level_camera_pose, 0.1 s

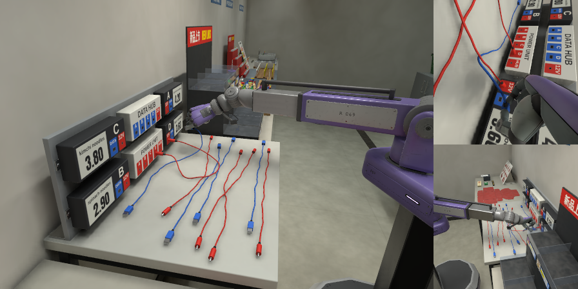R -103 416 1163, -54 62 56, -69 4 -72, 0, tips 18 35 104, 19 59 104, 7 33 70, -8 29 64, -17 31 57. Base. Camera 1354, 1 39 92, 100 -2 0
R474604541446562556431504428000t500500500i500500500m500500500r500500500l500500500 B500500500

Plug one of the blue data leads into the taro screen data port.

R471607539437563545445504417000t501510494i502489494r500500499l501500501
